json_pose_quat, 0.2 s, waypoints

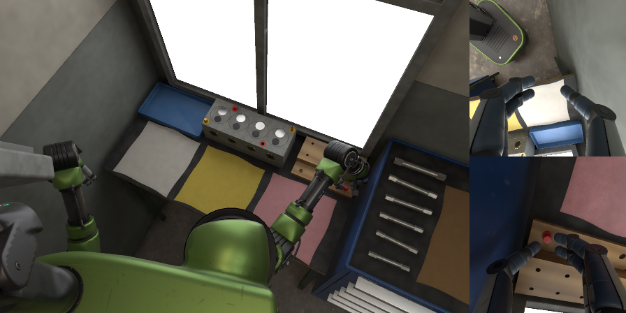R 415 -597 50, 1 3 -100, 13 99 3, 21, tips 0 -20 145, 12 18 147, -12 18 146. L 468 268 214, 0 0 -100, 76 64 0, 40, tips 0 29 146, 12 -28 147, -12 -28 147. Base. Camera -28 -263 1247, 44 4 -90, -6 -100 -7
{"right": {"position": [0.415, -0.597, 0.050], "rotation": [0.002, 0.064, 0.998, 0.013], "gripper": 0.021, "thumb": [0.000, -0.020, 0.145], "index": [0.012, 0.018, 0.147], "middle": [-0.012, 0.018, 0.146]}, "left": {"position": [0.468, 0.268, 0.214], "rotation": [0.000, 0.421, 0.907, 0.000], "gripper": 0.040, "thumb": [0.000, 0.029, 0.146], "index": [0.012, -0.028, 0.147], "middle": [-0.012, -0.028, 0.147]}, "base": [0.000, 0.000, 0.000]}

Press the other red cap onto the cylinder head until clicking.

{"right": {"position": [0.415, -0.596, 0.042], "thumb": [0.000, -0.021, 0.145]}}
